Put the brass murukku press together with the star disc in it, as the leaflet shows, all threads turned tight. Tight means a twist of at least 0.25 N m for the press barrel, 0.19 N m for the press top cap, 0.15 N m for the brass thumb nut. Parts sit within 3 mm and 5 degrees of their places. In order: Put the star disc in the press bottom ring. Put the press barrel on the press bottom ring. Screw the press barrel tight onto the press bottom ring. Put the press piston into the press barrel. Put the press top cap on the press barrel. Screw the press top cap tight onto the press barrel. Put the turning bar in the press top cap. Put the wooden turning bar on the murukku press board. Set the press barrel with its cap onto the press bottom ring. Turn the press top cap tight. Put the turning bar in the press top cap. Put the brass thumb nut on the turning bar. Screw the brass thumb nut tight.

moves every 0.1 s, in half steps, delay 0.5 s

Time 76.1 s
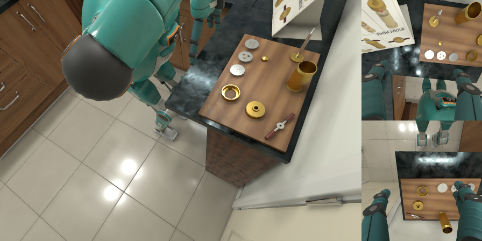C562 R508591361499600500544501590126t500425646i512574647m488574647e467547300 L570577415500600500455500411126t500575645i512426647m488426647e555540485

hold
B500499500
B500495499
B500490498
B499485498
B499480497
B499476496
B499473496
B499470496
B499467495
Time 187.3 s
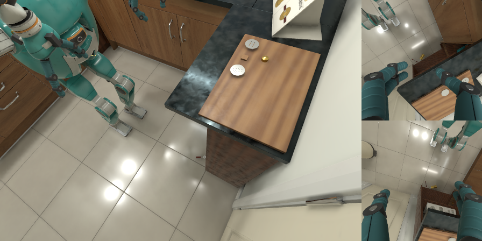C562 R408598348500600500516500599126t500425645i512574646m488573647e347552306 L467594407512599511588485546057t500537645i512464646m488464646e458539476

R500522500e512540489 L500522500e515538499
R500528500e514548490 L502530501e516546497
R501534498e514554490 L502534501e514548496
R500542500e514560490 L502542501e516554497
R500548500e514562490 L501548498e516558497
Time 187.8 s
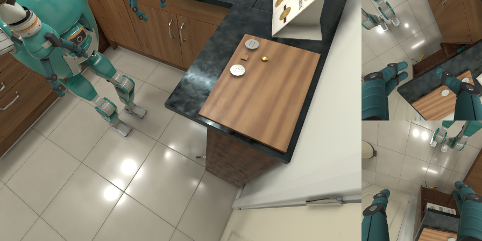C562 R408598348500600500516500599126t500425645i512574646m488573647e347553306 L467594407512599511588485546057t500537645i512464646m488464646e458539476

R502552501e514564490 L500554500e518562496
R500550500501500503500e514560490 L500548500e516556497
R500540500e511552493 L500540500e512548496
R501540498500500500500e511552493 L500540500e512548496
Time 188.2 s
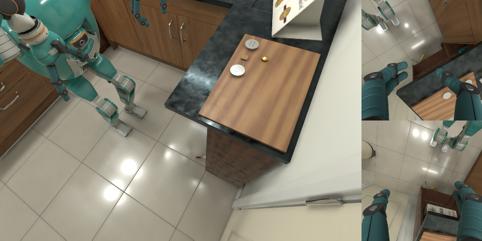C562 R408606348500600500516500599126t500425645i512574646m488573647e350566303 L467602407512599511588485546057t500537645i512464646m488464646e463552476

R500538500e509550493 L500538500e512548496
R500538500e510546495 L500538500501500503500e510546495
R500538500e511550493 L500538500e510548495
R501544498e513554494 L503544499e514552496
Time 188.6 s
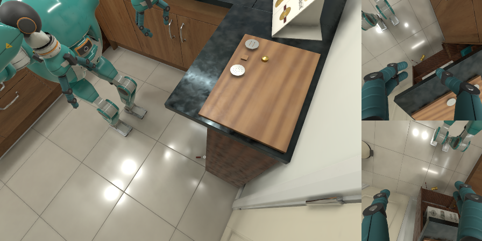C562 R408617348499600500516500599126t500425645i512574646m488573647e353579301 L467613407512599511588485546057t500537645i512464646m488464646e466564476

R503540499e513550494 L503540499e512548496
R502538501e513548494 L500538500e511548498
R500544500e513554494 L500544500e514554496
R500544500e513554492 L500544500e515554494
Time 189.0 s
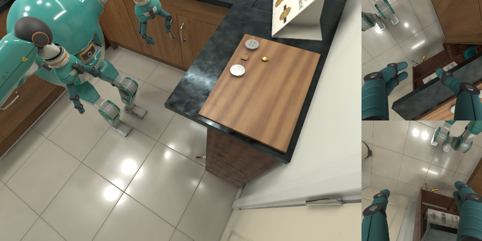C562 R408625348500600500516500599126t500425645i512574646m488573647e355590299 L467621407511599511588485545057t500537645i512464646m488464646e469574475

R500540500e513550494 L500540500e514550496
R500538500e513548494 L500538500e512548496
R500544500e515554493 L500544500e515554494
R500540500e515552493 L501540498e513552494
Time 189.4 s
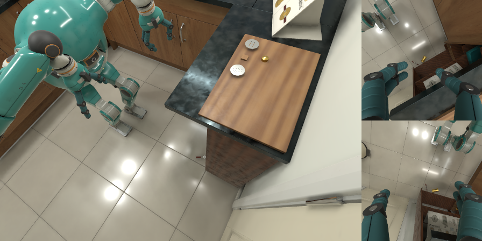C562 R408634348500600500516500599126t500425645i512574646m488573647e358601298 L467630407511599511588485546057t500537645i512464646m488464646e471586474

R500540500e517552493 L500540500e513552494
R500546500e518558491 L500546500e517560495
R500548500e520560492 L500546500e517562493
R500544500e520558492 L502544501e515558493
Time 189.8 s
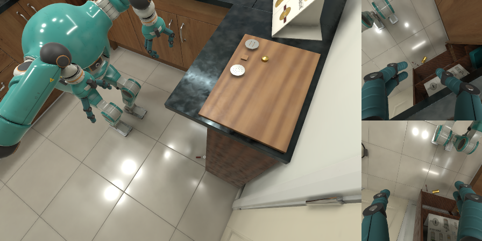C562 R408643348500600500516500599126t500425645i512574646m488573647e361613296 L467639407511599511588485546057t500537645i512464646m488464646e475597473

R500542500e522558493 L500542500e515558493
R500544500e522558493 L500544500e516558491
R500544500e522556493 L500544500e516558491
R500542500e521554495 L500542500e516556491
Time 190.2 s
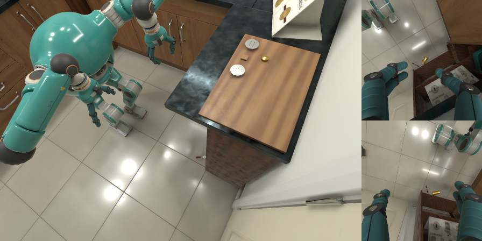C562 R408651348500600500516500599126t500425645i512574646m488573647e363622295 L467648407511599511588486545057t500537645i512464646m488464646e477606472

R500538500e519548494 L498538499e514550490
R500536500e515542494 L497536501501500498500e513548492
R497538501e515542494 L497538501e513550492
R497536501e515542494 L500536500e513550492
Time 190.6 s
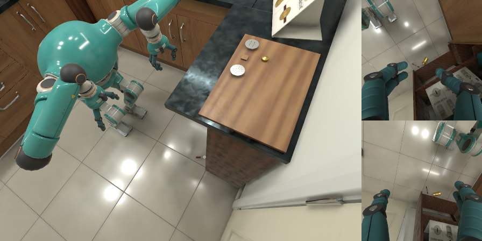C562 R408662348500600500516500599126t500425645i512574646m488573647e369638293 L467659407511599511588485545057t500537645i512464646m488464646e481622470

R500532500e514538496 L500532500500500500500e511546491
R500526500498500499500e511530498 L497526501e508536494
R497518501e508520496 L497518501e505522498
R497512501e503512499 L500510500e503512497
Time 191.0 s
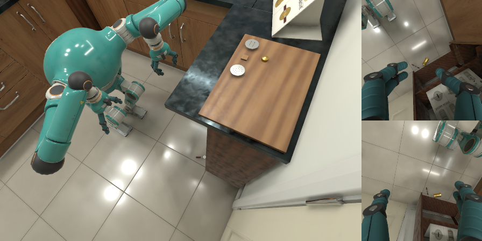C562 R408671348500600500516500599126t500425645i512574646m488573647e372648292 L467667407512599511588485545057t500537645i512464646m488464646e484633468

hold
hold
hold
hold
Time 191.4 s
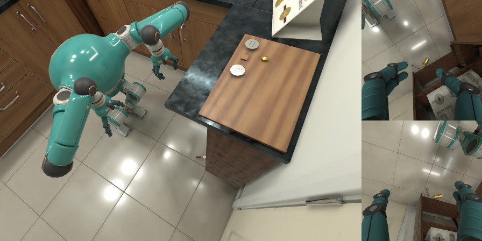C562 R408677348500600499516501599126t500425645i512574646m488573647e374654291 L467673407512599511588485545057t500537645i512464646m488464646e486640467

hold
hold
hold
hold
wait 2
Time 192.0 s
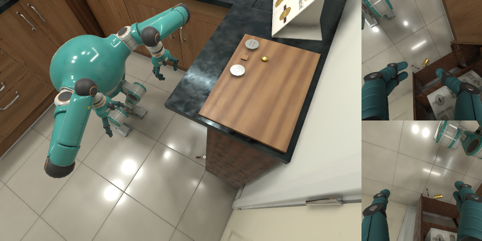C562 R408678348500600500516500599126t500425645i512574646m488573647e374655291 L467674407512599511588485545057t500537645i512464646m488464646e486641467

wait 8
R504512501t500507500i500493500m500493500 L499510502498508499500t500507500i500493500m500493500e500498513
R505524504t500512500i500487500m500488500e492502497 L501522504497516501500e498496523
R509534505t500511500i500488500m500488500e487498495 L502532505497524503500e502506526
R511542506t500509500i500489500m500489500e486496497 L502540505497528503500t500502500i500498500
R513554506500498500500t500507500i500488500m500489500e491504497 L502546505494532504500
R516564508t500506500i500488500m500489500e498516495 L504550506494536504500
R518568508503498499500t500506500i500489500m500489500 L504552506496538505500
R516570508503498499500t500507500i500488496m500489497 L504552506496538505500
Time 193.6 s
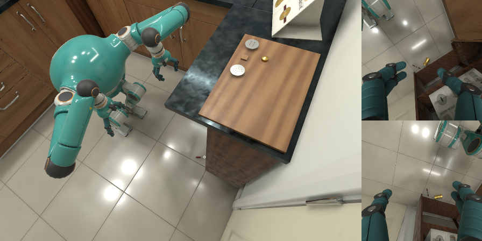C562 R408682349500600500516500599114t500434646i512565647m488564647e373655291 L467677408512599509591486539067t500543645i512458646m488458647e486641471

R516570508500498500500t500508500i500488492m500489493 L504552506496538505500
R518572510t500508499i500487486m500488487 L504552508497538508500
R518570508500498500500t500509497i500489487m500488486 L504552506497538508500
R516570508t500509494i500490492m500489491 L504552506498538506500
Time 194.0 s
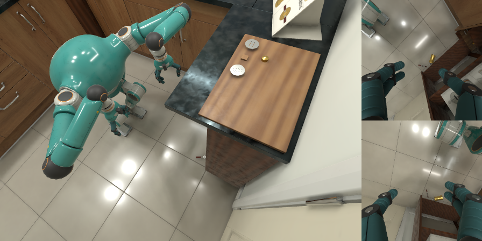C562 R412694350500600499515501599092t500442646i512551647m488551647e373658290 L468688409510599502598490515070t500544645i512457646m488457646e488648476

R516570508501498498500t500509491i500497497m500496496 L504552506498538506500
R516570510499496497500t500511488i500497499m500497499 L504550506498536506500
R516570508t500511489i500497499m500497499 L504550506500536506500e499518521
R518570508500498500500t500509493 L504552506500538506500
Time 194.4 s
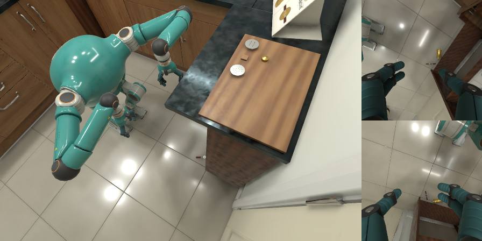C562 R415709352500600500514500599067t500451646i512535636m488536637e376667290 L468699410505600498599495486070t500544645i512457646m488457646e489655482

R518570508t500504500e512536508 L504552506500538506500e502532513
R518570508500498500500t500502503i500494498m500493498 L504552506500536506500
R516570508t500498500i500500501m500499500 L504552506500536506500
R516570508501498498500t500502498i500501501 L503552503502538507500
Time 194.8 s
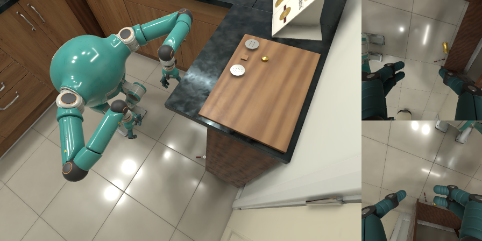C562 R419725354500600500511500599047t500465635i512528631m488529631e379676291 L469710411500600495591498459070t500544645i512457646m488457646e489661486

R516570508m500503501 L502552505502538507500
R516570510500498500500i500501500 L504552506502536505500
R518570510 L505552504502536505500
R518572508501498498500 L503550503504538506500
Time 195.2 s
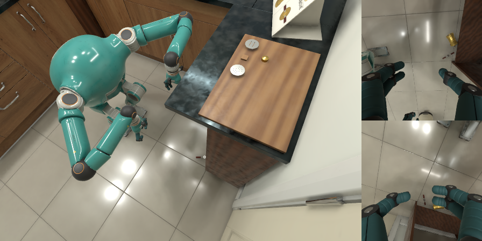C562 R423740356499600500510500599036t500471632i512524630m488524630e382685294 L470722413493600496576503435070t500544645i512457646m488457646e489667489

R516572508501498498500 L504552506504538506500
R516570508 L504552506504538506500
R516570508500498500500 L503552503504536506500
R516570508 L503552503505536504500
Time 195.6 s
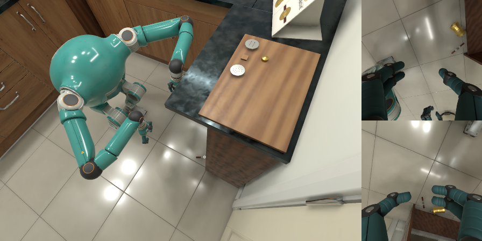C562 R426756358499600500509500600036t500472630i512526631m488526630e384695297 L471733414488599501555507417070t500544645i512457646m488457646e489673487

R516570508499498497500 L502552505505536504500e502518482
R518570508499496497500 L504552506505538504500
R518570508 L505550504505538504500
R516570510500498500500 L503552503506536502500
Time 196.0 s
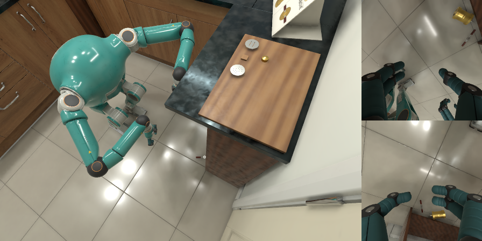C562 R430771360500600500508500600036t500473630i512526631m488526630e386704301 L471744415484598508529512405070t500544645i512457646m488457646e490679484

R516570508 L502552505506536502500
R516572508500498500500 L502552505506536502500
R516570508 L503552503506536502500
R516570510501498498500 L503552503506536500500
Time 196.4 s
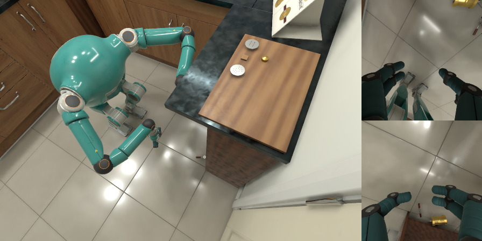C562 R434787362500600500505500600036t500473630i512526631m488526630e388712306 L472756416484597516501516401070t500544645i512457646m488457646e490684479

R516570508501498498500 L503550503506536500500
R518570508 L502552505506536500500
R516568508500498500500 L501552504506536500500
R516564510 L501552504507536498500
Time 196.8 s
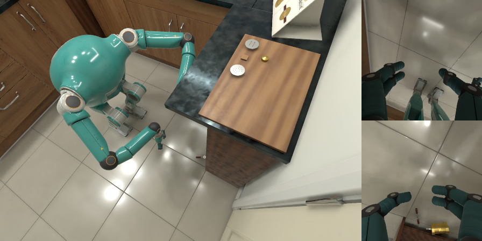C562 R437802364499600500504500600036t500473630i512526631m488526630e389719313 L473767417488596524474520406070t500544645i512457646m488457646e489690474

R513554506501498498500 L502552505507536498500
R509542505 L502552505505536498500
R508532503 L501552504505538498500e491518476
R507524505 L501552504507536498500
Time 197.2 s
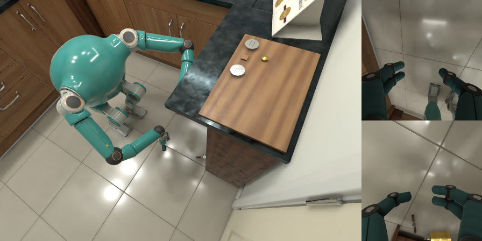C562 R441818366500600500503500600036t500473630i512526631m488526630e391727322 L473778419494595531449524417070t500544645i512457646m488457646e488696468

R504514501 L502550505506536496500
L500552506506536496500
L501552504506536496500
L501552504506536496500
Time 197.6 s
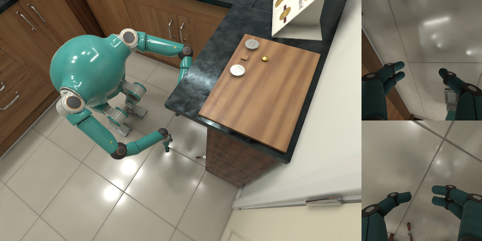C562 R443829368500600501502499600036t500473630i512526631m488526630e393731329 L474790420505593536429529436070t500544645i512457646m488457646e486701463

L502552507504536495500
L502550507503536497500e488516479
L501546504503532497500e488514479
L503538503502528494500
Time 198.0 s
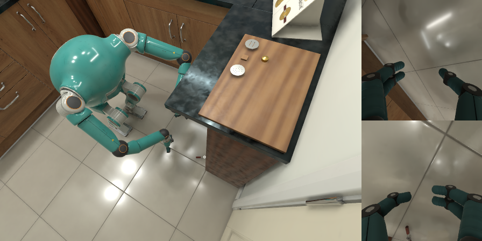C562 R444831368500600501502499600036t500473630i512526631m488526630e393731330 L475801421517591538415533459070t500544645i512457646m488457646e483707458

L499532504501522496500
L501524503501516498500
L499514502501510498500
hold
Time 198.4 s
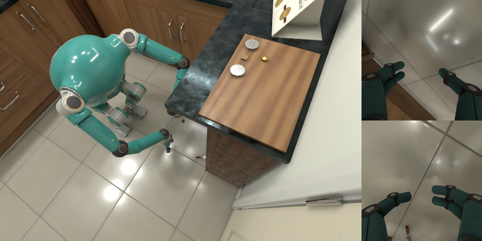C562 R444831368500600500502499600036t500473630i512526631m488526630e393731330 L475812422530589534408537484070t500544645i512457646m488457646e480711454

hold
B501500500
B507501500
B519503500
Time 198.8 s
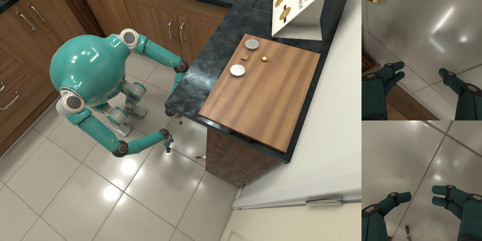C562 R444831368500600500502500600036t500473630i512526631m488526630e393731330 L476819423537588531408539498070t500544645i512457646m488457646e478714452

B533506500
R500502500 B545508500
B554510500
B559511500
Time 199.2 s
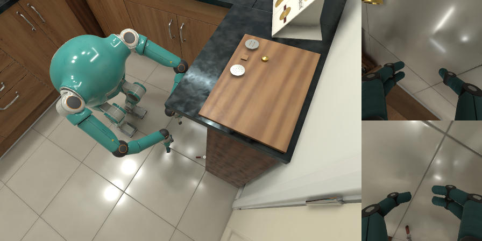C562 R445831368500600500502500600036t500473630i512526631m488526630e394731330 L476819423537588530408539499070t500544645i512457646m488457646e479714452

B561511500
B559511500
B554510500
B546508500
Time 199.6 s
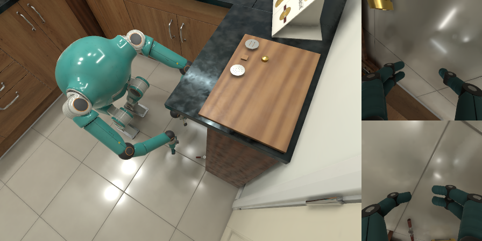C562 R459831362500600500502500600036t500473630i512526631m488526630e411731324 L491819417537588530408539499070t500544645i512457646m488457646e496714446

B535506500
B522504500
B508501500
hold
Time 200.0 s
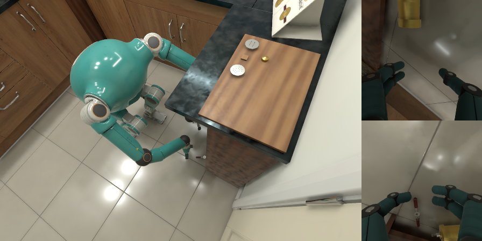C562 R484831353500600501502499600036t500473630i512526631m488526630e436731315 L516819408537588530408539499070t500544645i512457646m488457646e521714437

hold
hold
hold
hold
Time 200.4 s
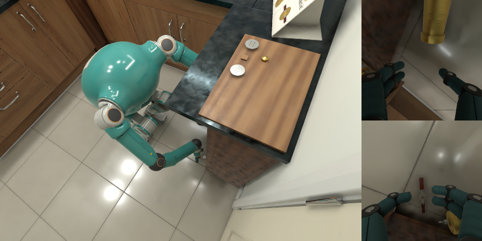C562 R497831349500600501502499600036t500473630i512526631m488526630e446731311 L528819403537588530408539499070t500544645i512457646m488457646e531714433

R502514501t500501500
R504532499t500506498i500496499m500496499
R506552500t500504500i500497500m500497500
R508564501t500504498i500496499m500496499
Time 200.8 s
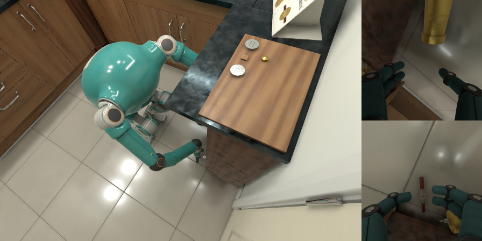C562 R496831349500600500502499600036t500473630i512526631m488526630e445731311 L528819403537588530408539499070t500544645i512457646m488457646e530714433

R506564500t500509496i500492497m500492497
R506556500498498499500t500499500i500499500m500499500
R503540499t500505499i500494499m500495499
R500526500500500500500t500497503i500502502m500502502
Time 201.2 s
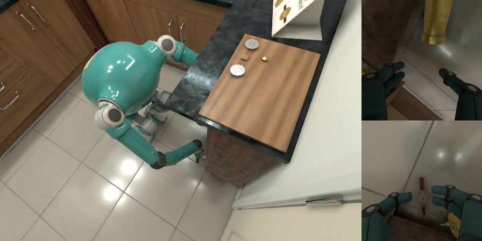C562 R497836349500600501502499600032t500475629i512524630m488525630e446733314 L528819403537588530408539499070t500544645i512457646m488457646e530714433

R500514500
hold
R500502500t500497502
Ri500503502m500503502
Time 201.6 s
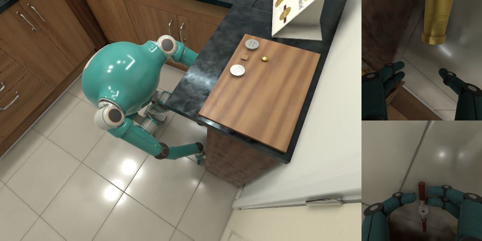C562 R499849349500600500501500600023t500480628i512519629m488520629e449738330 L528819403537588530408539499070t500544645i512457646m488457646e530714433

Rt500497502i500504502
Rt500503502i500498502m500498502
Rt500504501i500496501m500496501
hold
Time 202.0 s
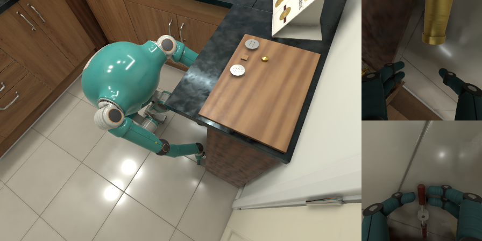C562 R499851349500600500501500600022t500480628i512519629m488519629e449738333 L528819403537588530408539499070t500544645i512457646m488457646e530714433

Rt500504500i500495500m500495500
Rt500503500i500495500m500495500
Rt500503500i500495500m500495500
Rt500503500i500495500m500495500
Rt500501500i500495500m500495500
